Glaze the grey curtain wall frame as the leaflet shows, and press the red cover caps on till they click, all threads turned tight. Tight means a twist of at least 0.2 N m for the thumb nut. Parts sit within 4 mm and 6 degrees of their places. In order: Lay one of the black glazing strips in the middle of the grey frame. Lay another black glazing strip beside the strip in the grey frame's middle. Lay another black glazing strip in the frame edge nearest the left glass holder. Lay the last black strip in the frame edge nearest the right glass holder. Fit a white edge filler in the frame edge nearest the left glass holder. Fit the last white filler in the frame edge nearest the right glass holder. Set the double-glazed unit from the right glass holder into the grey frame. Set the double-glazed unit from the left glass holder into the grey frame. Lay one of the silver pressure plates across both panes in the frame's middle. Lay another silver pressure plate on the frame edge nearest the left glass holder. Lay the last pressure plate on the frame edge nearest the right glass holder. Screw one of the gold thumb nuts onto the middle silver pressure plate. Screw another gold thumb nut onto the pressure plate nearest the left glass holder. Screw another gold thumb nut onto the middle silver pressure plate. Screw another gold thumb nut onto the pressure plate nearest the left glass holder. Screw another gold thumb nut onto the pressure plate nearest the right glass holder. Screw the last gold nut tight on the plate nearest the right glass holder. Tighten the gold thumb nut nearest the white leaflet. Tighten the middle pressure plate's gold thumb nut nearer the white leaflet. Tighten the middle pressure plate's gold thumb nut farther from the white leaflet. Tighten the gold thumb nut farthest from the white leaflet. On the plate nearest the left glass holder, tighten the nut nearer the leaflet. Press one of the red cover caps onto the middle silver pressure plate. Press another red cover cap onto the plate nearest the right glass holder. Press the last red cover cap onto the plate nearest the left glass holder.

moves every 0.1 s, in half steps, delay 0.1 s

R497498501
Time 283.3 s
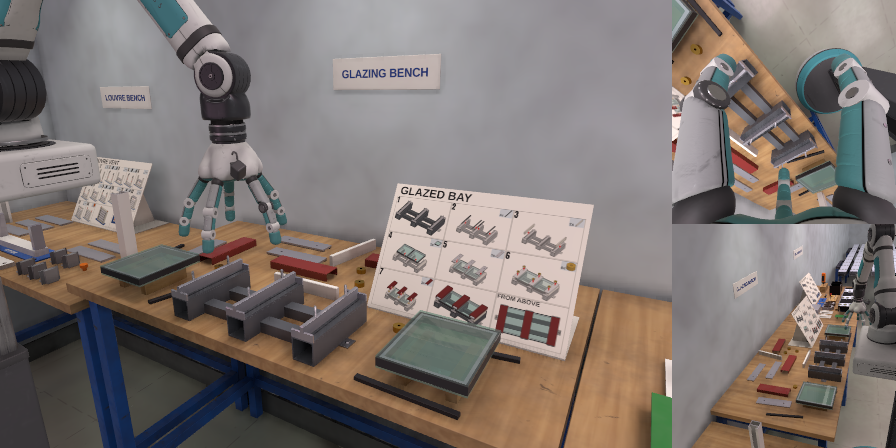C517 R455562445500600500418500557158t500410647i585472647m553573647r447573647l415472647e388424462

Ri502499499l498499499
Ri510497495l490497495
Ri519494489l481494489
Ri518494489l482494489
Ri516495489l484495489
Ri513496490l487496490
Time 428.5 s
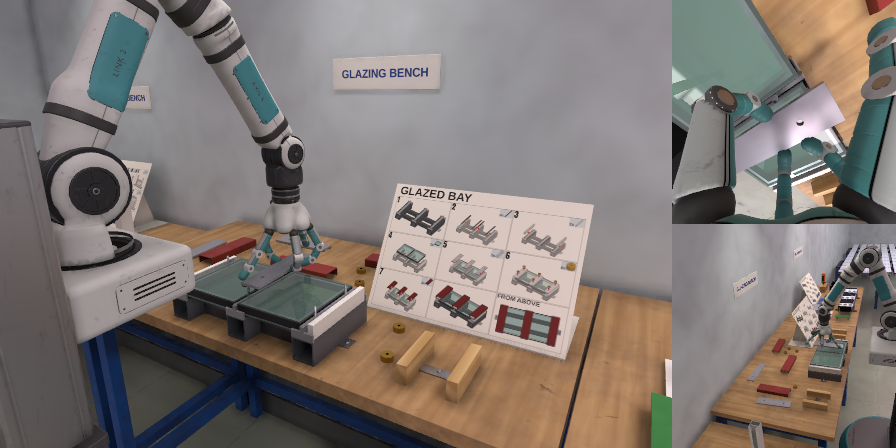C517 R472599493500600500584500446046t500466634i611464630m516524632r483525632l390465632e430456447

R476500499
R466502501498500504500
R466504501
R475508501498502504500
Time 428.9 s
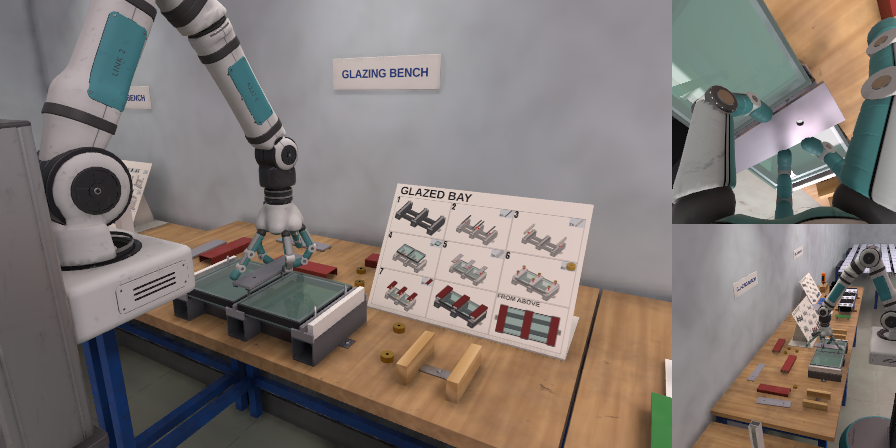C517 R467600493499600499584501446046t500466634i611464630m516524632r483525632l390465632e429455447

R487512500
R495508497
R499502497
hold
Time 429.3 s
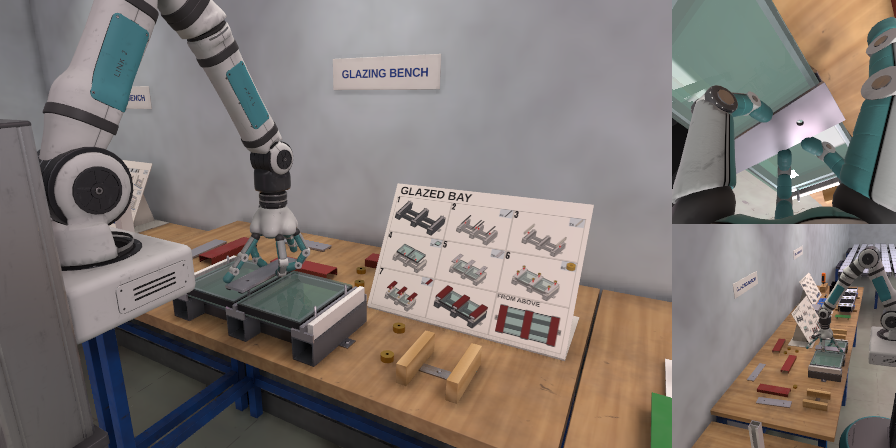C517 R464602493497600498584501446046t500466634i611464630m516524632r483525632l390465632e429456449

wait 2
R499502497
R499506497
R500508496
R502506496
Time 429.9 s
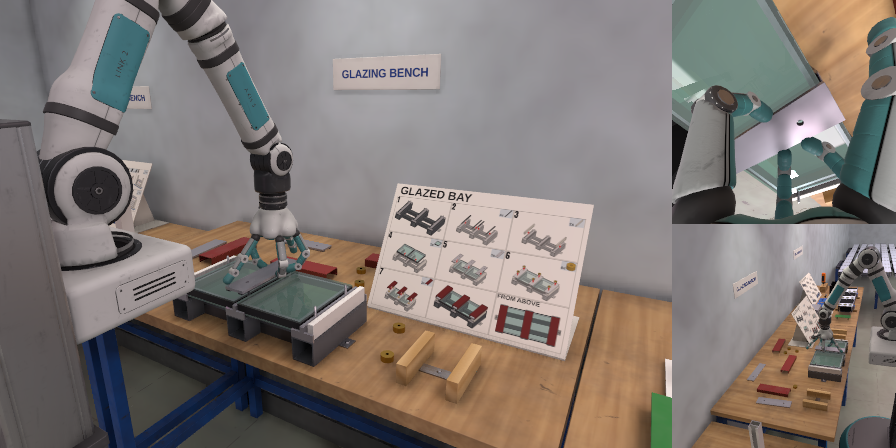C517 R464603493497600498584501446046t500466634i611464630m516524632r483525632l390465632e429456450

R499506497
R499506497
R499508497
R499508497
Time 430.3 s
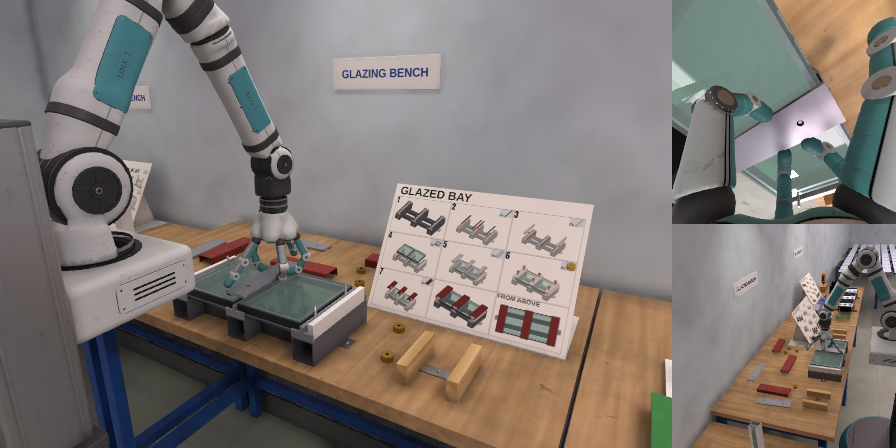C517 R464605493497600498584501446046t500466634i611464630m516524632r483525632l390464632e430457451

R499506497
R499506497
hold
hold
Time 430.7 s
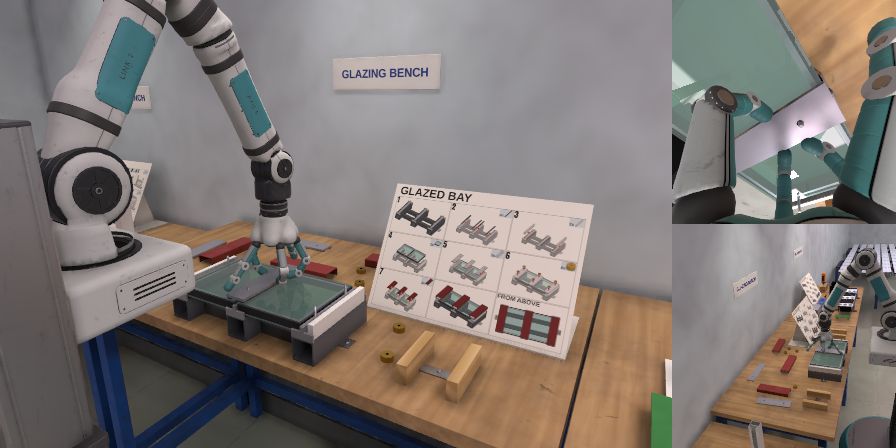C517 R464607493497600498584501446046t500466634i611464630m516524632r483525632l390464632e432458452

hold
Rt500506497m498495498r502495498
Rt500499500m500499500r500499500l499500500
Rt500499501m500501500r500501500
Rm501501500r499501500
Rt500500502l500500501
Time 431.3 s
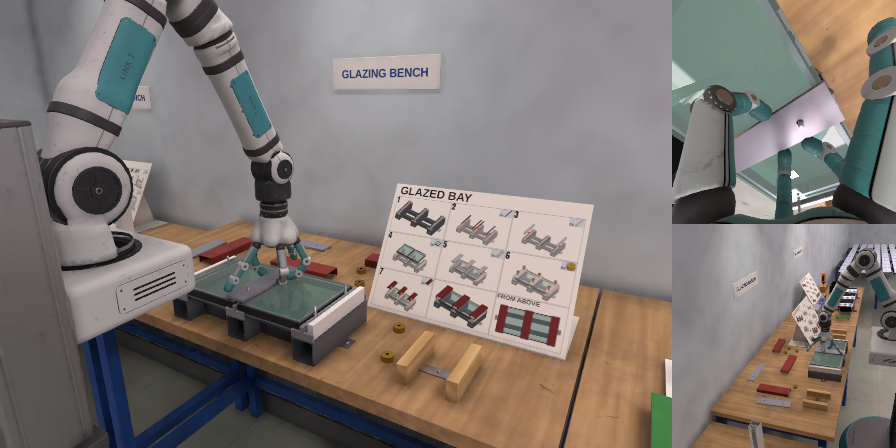C517 R464607493497600498584501446048t500464635i611464630m517525633r482526633l390465632e432458452

Rt500499502m501501500r499501500
Rt500495505m503504505r497504505l500500501
Rt500493505i501500500m506506508r495506508l499499499
Rt500495504m506505508r496504507l498499498
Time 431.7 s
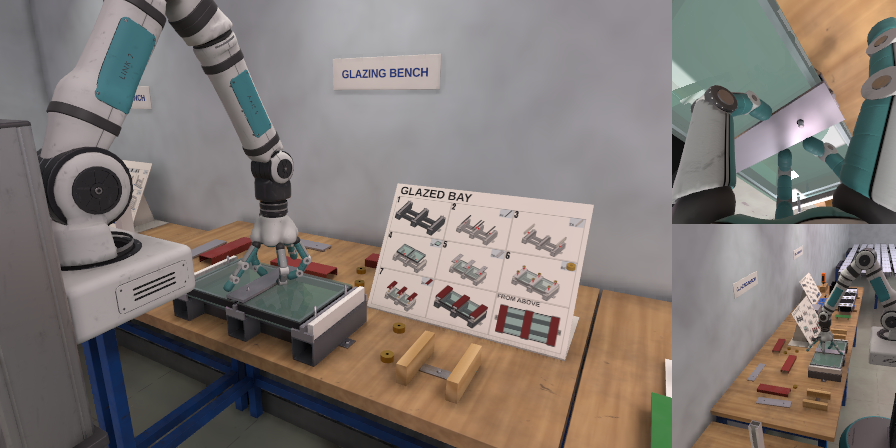C517 R464607493497600498584501446051t500465637i611464630m518527634r481528634l390465632e432458452

Rt500497502i500500501m504503505
Rt500500499i501500500m504503504r497502502l499499499
Rt500501497r497502502
Rm505504504
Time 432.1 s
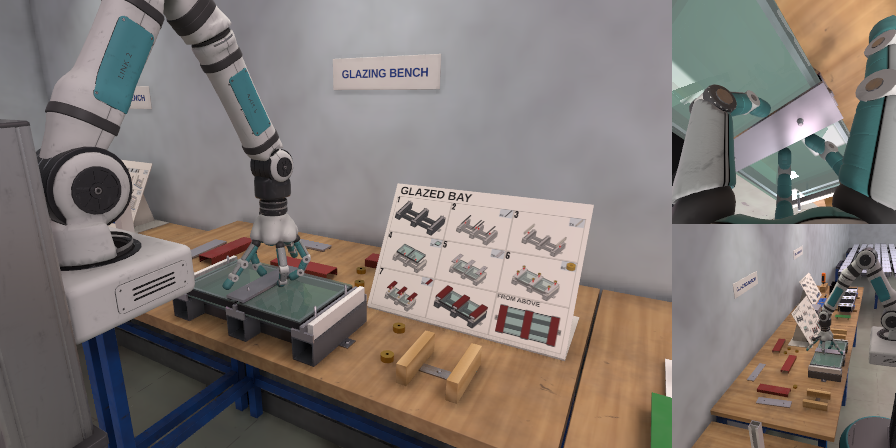C517 R464606493498600499584501446057t500462639i612464630m520529639r479530639l388464630e431458451

Rt500499501m506504504r496502502l499500499
Rt500499503m507505504r496503502
R499506497t500499503
Rm508506504r496503502
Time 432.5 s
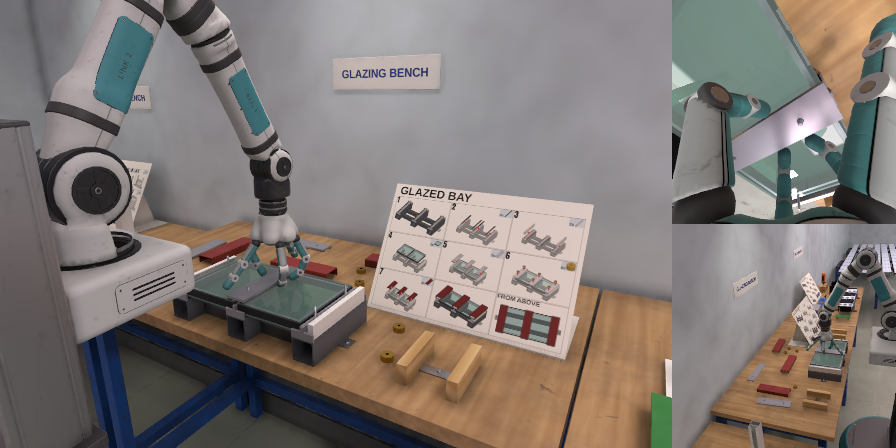C517 R464606493498600498584500446057t500462639i613464629m520529639r478530640l388464630e431458451

R501504498m508506504
R498492499m508506504
R496472503t500499501m507506504
R481466524m503504502r501500500
R457474559500498500500m497498498r502499499
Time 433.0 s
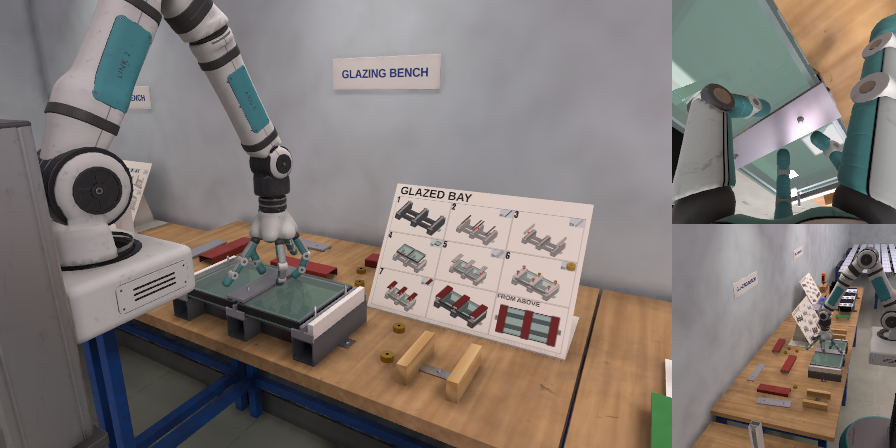C517 R464603494498600498584501446066t500462640i613464629m527534643r475533641l389464631e429456450

R438486585m495496497
R431494595500498500500
R430496597503496499500
R430498597
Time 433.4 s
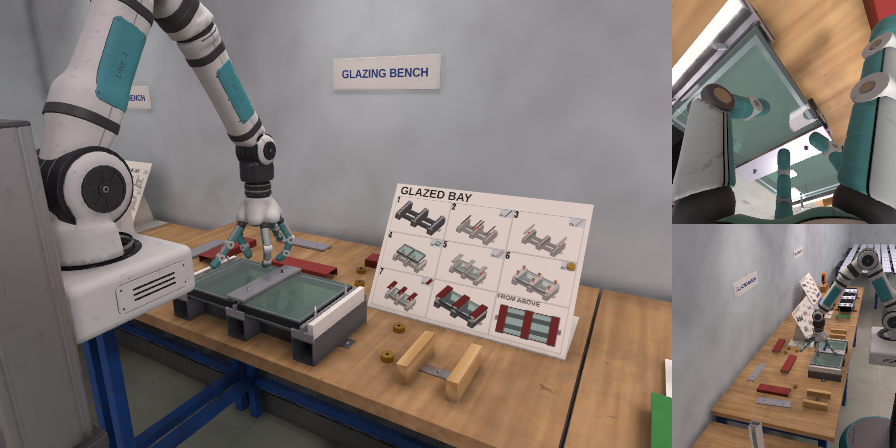C517 R452600510498600498585500447063t500461641i613464629m524532641r477532641l389464631e424457455

R430498597502498501500
R431500595502498501500m499500500
R431504595503496499500
R431508595
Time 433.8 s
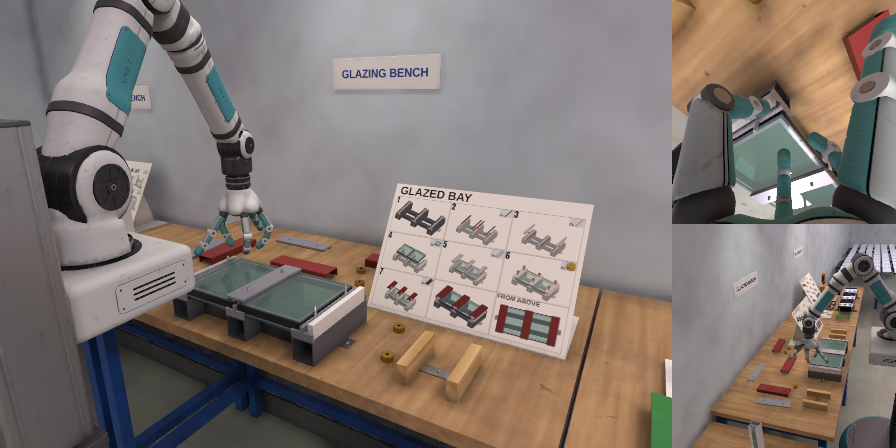C517 R437600531499600498586500448062t500461641i613464629m523531640r477532641l389464631e419462466

R433520592502498501500
R438534585502498501500
R452546566
R472548538504498502500
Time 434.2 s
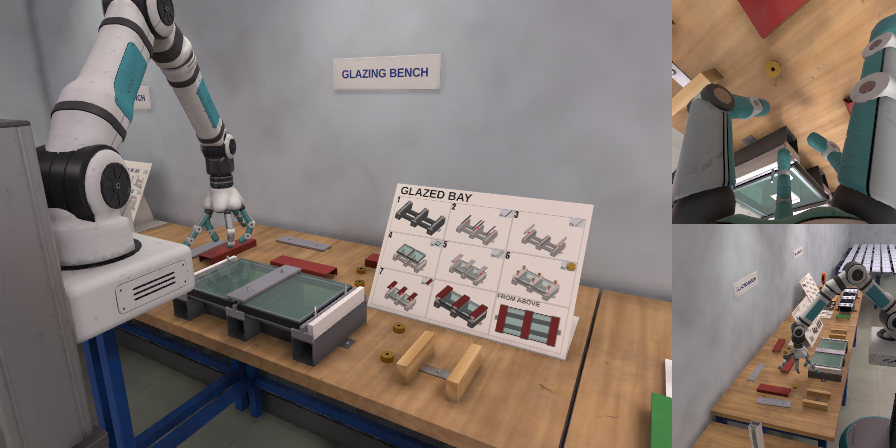C517 R423604551500600498587499450062t500461641i613464629m523531640r477532641l389464631e413471479

R490538515
hold
R501502498
hold
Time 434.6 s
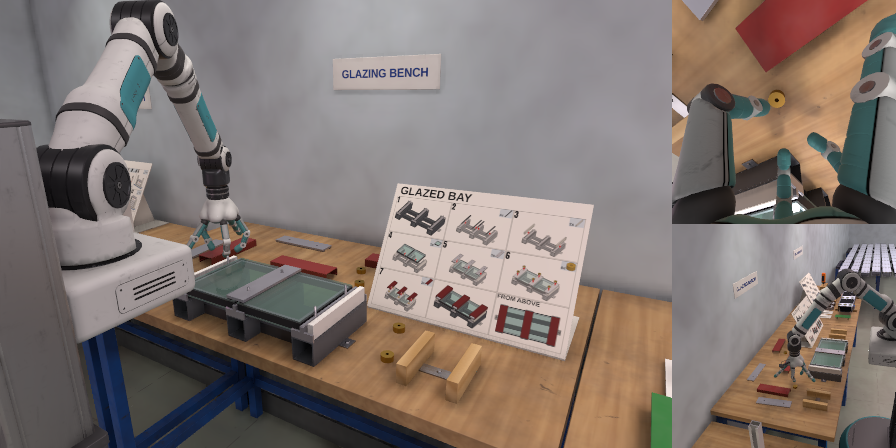C517 R419612557499600499587500451062t500461641i613464629m523531640r477532641l389464631e412477485

hold
B503503500
B510513500
B520526500
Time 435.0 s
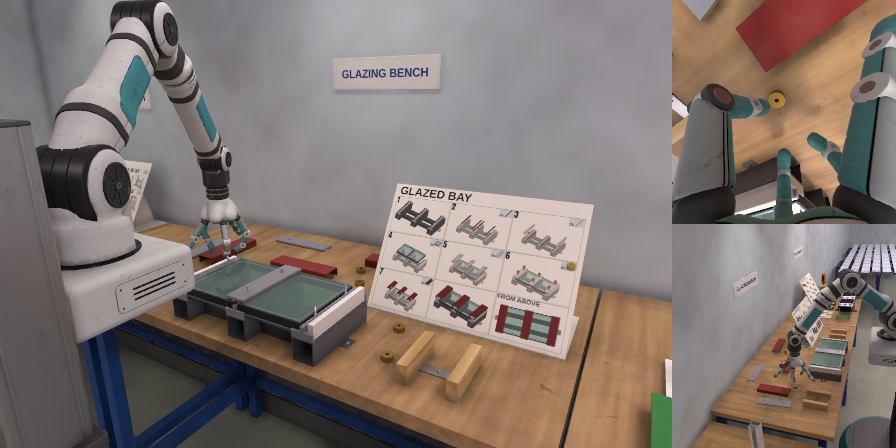C517 R419612557499600500587501451062t500461641i613464629m523531640r477532641l389464631e412477486

B528536499
B531539499
B528535500
B520526500
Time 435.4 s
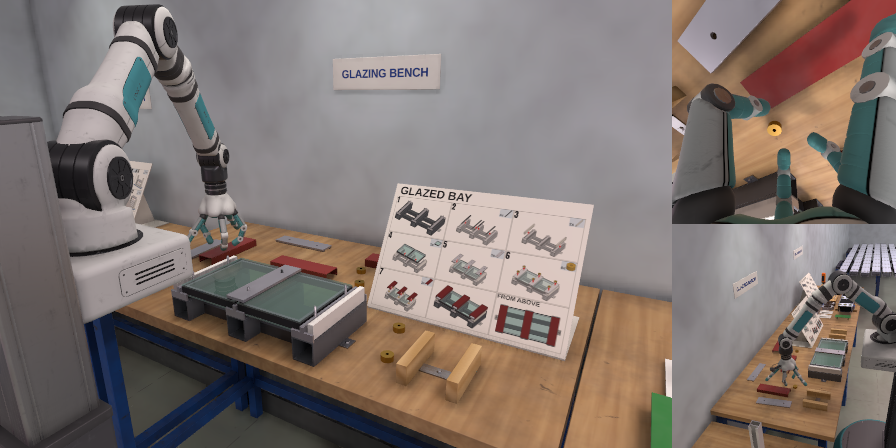C517 R413613574499600500587501451062t500461641i613464629m523531640r477532641l389464631e406478502

B509512500
hold
hold
hold
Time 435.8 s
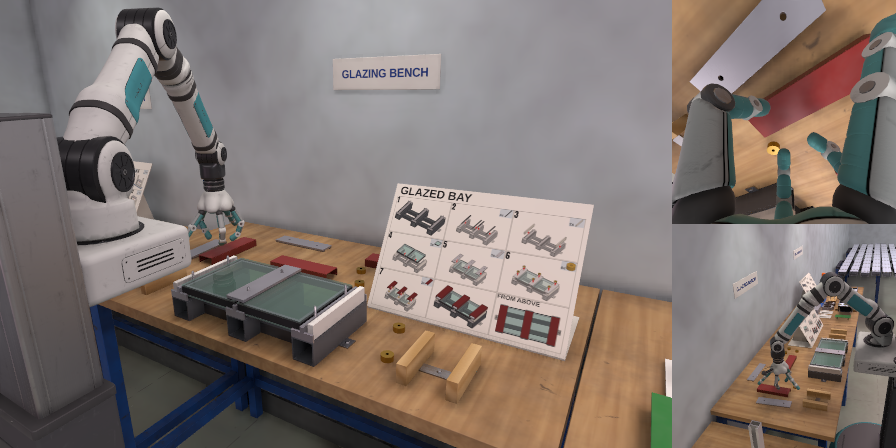C517 R410612582499600499587500451062t500461641i613464629m523531640r477532641l389464631e403477510

hold
hold
hold
hold
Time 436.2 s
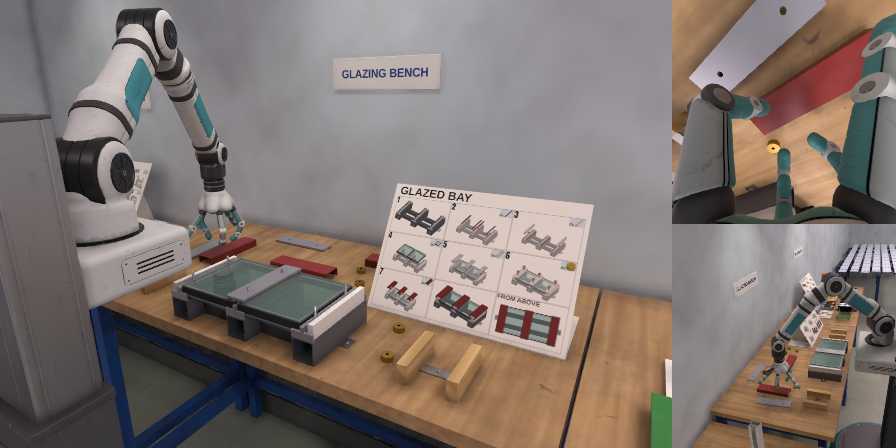C517 R410613581499600499587500451062t500461641i613464629m523531640r477532641l389464631e403477510

R490498511
R477498529
R463500549
R454502562501498498500
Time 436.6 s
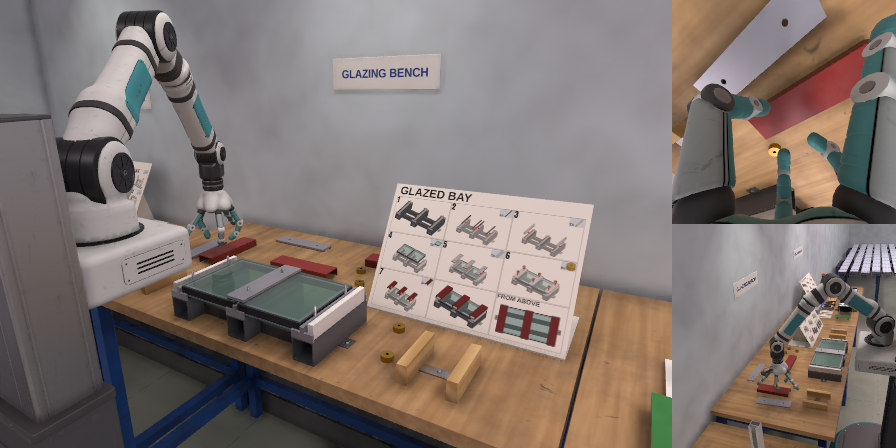C517 R408613584499600499587501451062t500461641i613464629m523531640r477532641l389464631e402479511

R449506567
R453510564500498500500
R465516549502498501500
R476520531
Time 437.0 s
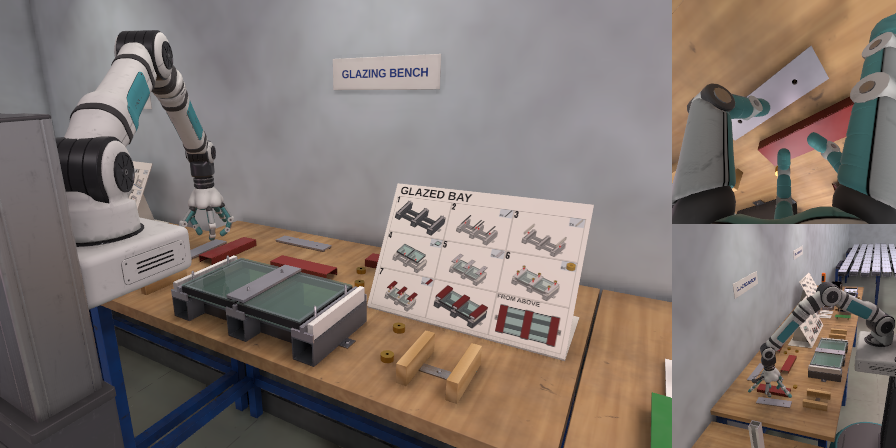C517 R398614599500600499588499452062t500461641i613464629m523531640r477532641l389464631e397488519

R489512513
R497502501
hold
hold
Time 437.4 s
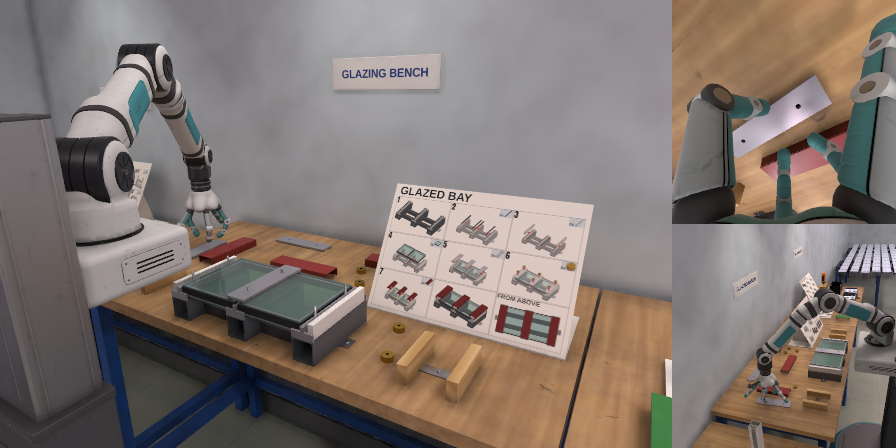C517 R394617603500600500588500452062t500461641i613464629m523531640r477532641l389464631e396493521

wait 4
R502496496
hold
hold
R501498498
R501508498
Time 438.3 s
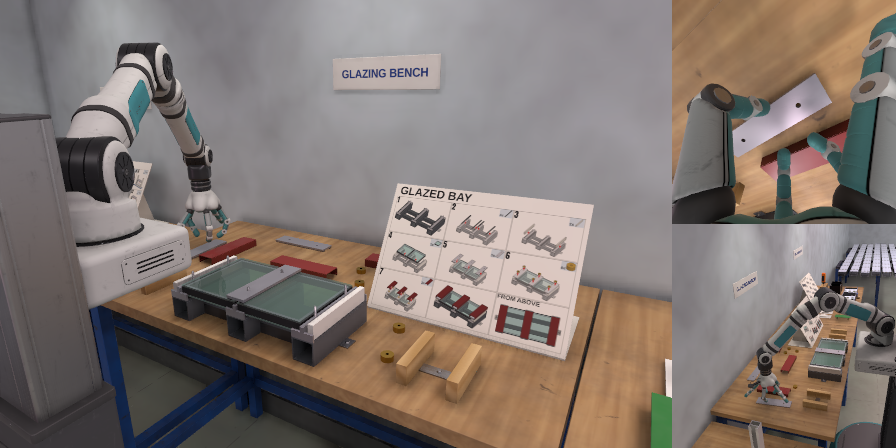C517 R395617603500600500588500452062t500461641i613464629m523531640r477532641l389464631e396493521

R503528499500498500500
R504542497
R502546496
R501532498
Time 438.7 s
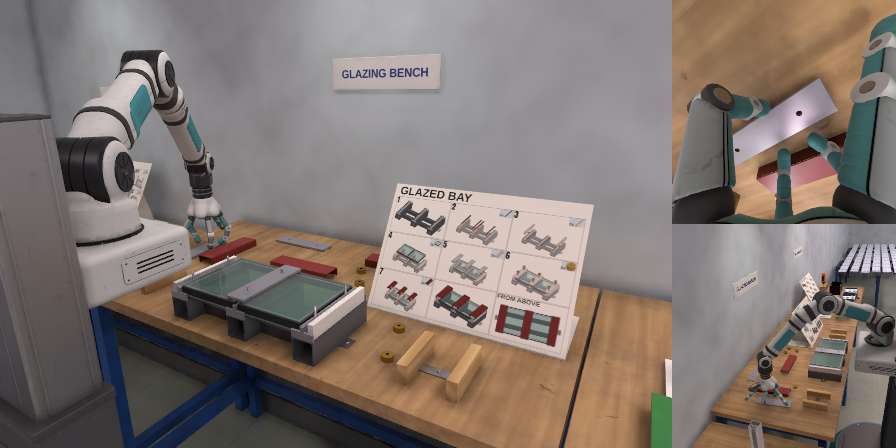C517 R395624603500600500588500453062t500461641i613464629m523531640r477532641l389464631e396496523

R501514498
hold
Rr501499500
hold
R500508496t500503496m499497496r503497496
R500510496t500505494m498496494r504495494
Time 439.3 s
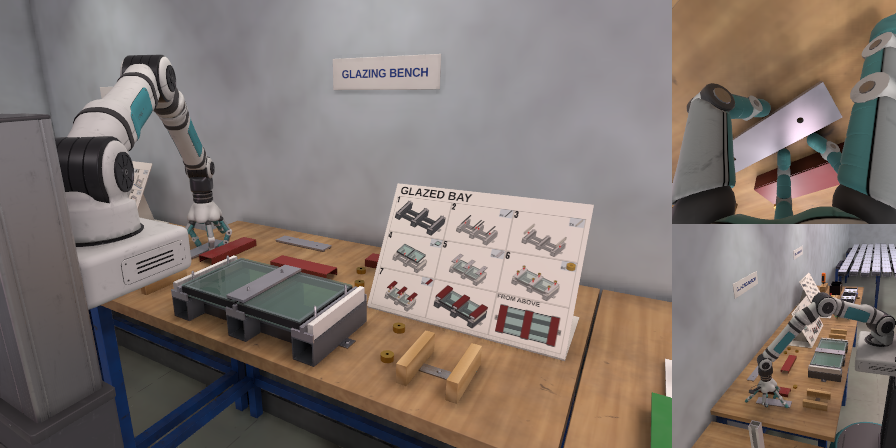C517 R395626603500600500588500453061t500462640i613464629m522531640r477531640l389464631e396499524

R500510496m497496494
Rt500503497m497496496r503496496
R503502495t500500502m497495498r499500500
Rt500500504m499498500r501498500l499500499
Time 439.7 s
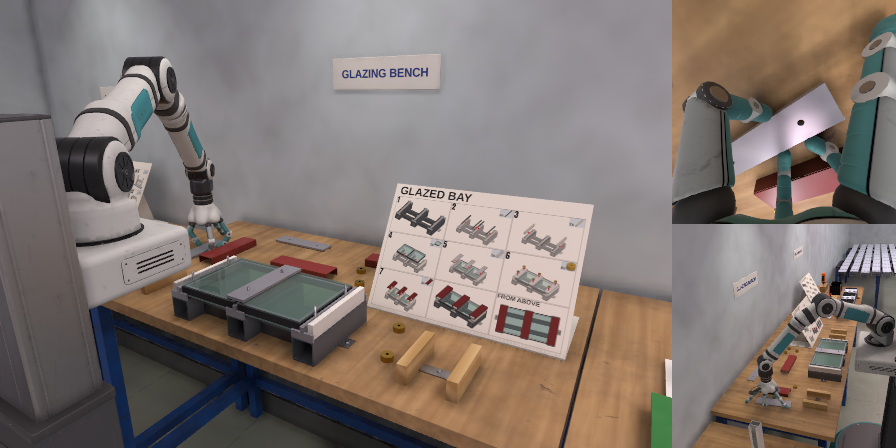C517 R395628603499600500588501453052t500466634i613464629m519528634r480527635l389464631e396500525

R503500495t500507501i497501503m497495498r504494498l501500501
Rt500513497i494502505m495492496r507490495l504501504
Rt500515494i492502506m494491495r507490494l507502506
Rt500514493i493502505m494490493r506490492l508503506
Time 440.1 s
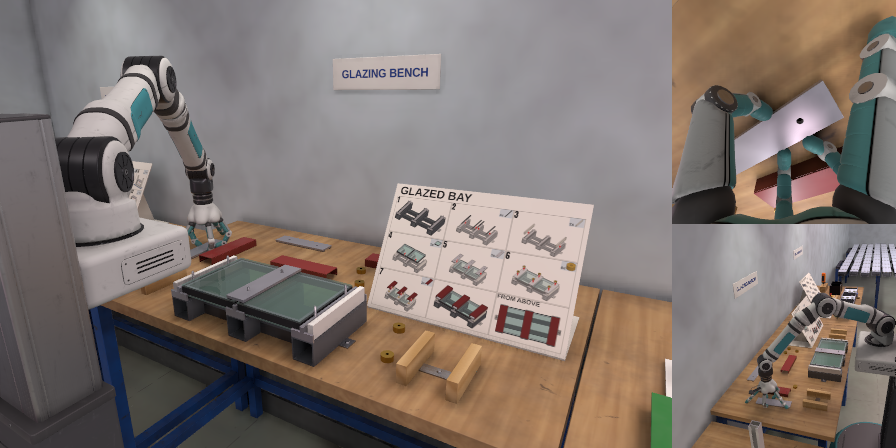C517 R395627603499600501588501453048t500466637i611464631m518526634r482526634l390464632e396499524

Rt500515489i494502505m494488493r506489493l507502505
Rt500515489i504499496l496499497
Rt500512492i504499496r504489494l496499497
Rm497491496l496500497
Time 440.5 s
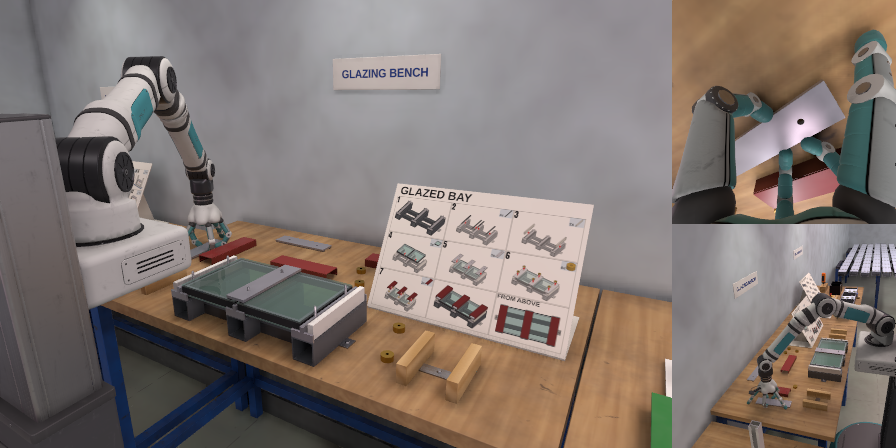C517 R395628603499600500588501453045t500467635i605466636m516524632r484525633l396466637e396500525

Ri504499496l496499497
Ri504499496r503489495l496499497
hold
Ri502499498l496499497
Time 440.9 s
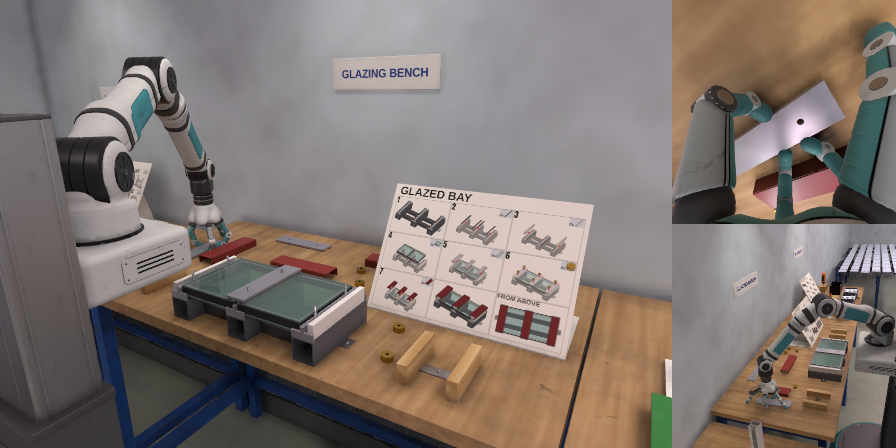C517 R395628603500600500588500453045t500466634i609465631m516524632r484525632l392465634e396500525

hold
hold
hold
R500478496
R500452496
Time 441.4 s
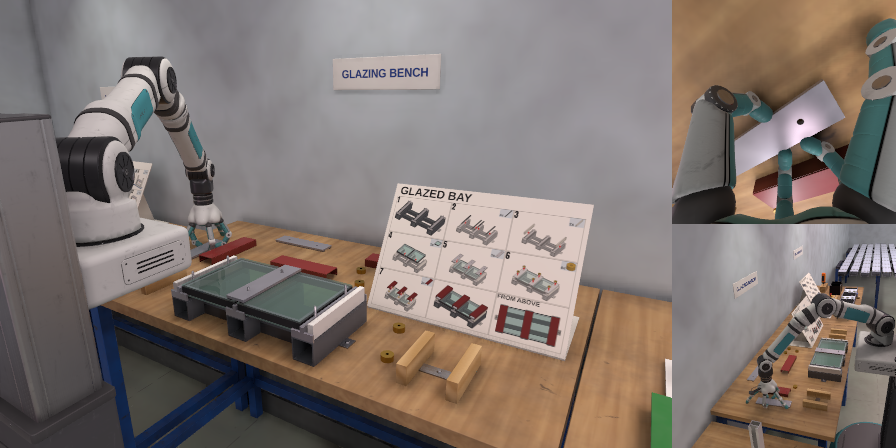C517 R395628603500600500588500453045t500466634i610464630m516524632r484525632l390465632e396500525

R501418498
R503400495
R511398474500502500500
R522408451
